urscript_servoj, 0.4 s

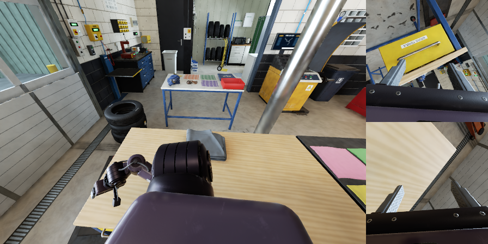R joints -15 5 25 119 -57 -63 89, 450 -316 930, 55 1 -83, 63 65 43, 91. L joints 19 49 -81 96 -1 7 -5, 350 23 806, 32 -80 -50, 87 4 49, 80. Torso joints 832. Base. Head -85 38. Camera 61 -86 1556, 7 -78 -62, -100 -9 0
servoj([-0.2602, 0.0942, 0.4405, 2.0721, -0.9863, -1.0912, 1.5587]) # right
rq_move(44) # right
servoj([0.3341, 0.8540, -1.4066, 1.6805, -0.0172, 0.1189, -0.0888]) # left
rq_move(69) # left
set_torso([0.832])
set_base([0.000, 0.000, 0.0000])
set_head([-1.4814, 0.6636])

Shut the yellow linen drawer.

halt
